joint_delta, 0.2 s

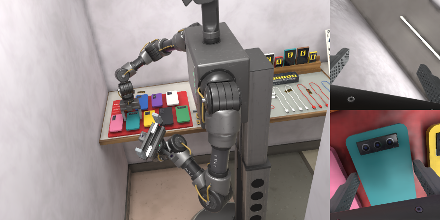R joints 49 52 -72 76 -68 -19 18, 469 -458 877, 0 0 -100, -100 3 0, 87. L joints 4 14 -41 137 70 48 -136, 319 329 1371, 6 55 83, -52 -69 50, 110. Torso joints 923. Base. Camera 241 1082 1972, 1 -82 -57, -99 7 -13

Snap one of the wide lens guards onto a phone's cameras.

R509513507530477499521500 L499500500501500500500500
